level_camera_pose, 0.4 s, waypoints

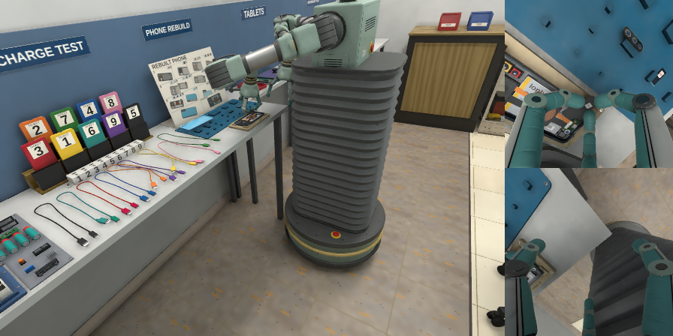R 120 445 1324, -13 99 4, 96 14 -26, 140, tips 0 -78 146, 68 39 146, -67 39 146. L -61 488 1280, -15 98 15, -62 -22 75, 17, tips 0 17 132, 15 -7 132, -14 -7 131. Base. Camera 1310, -4 54 84, 100 8 0
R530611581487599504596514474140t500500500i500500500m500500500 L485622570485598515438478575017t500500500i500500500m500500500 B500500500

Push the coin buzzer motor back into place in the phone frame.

L485622569485598515437479574002t500498499i496501498m504502498
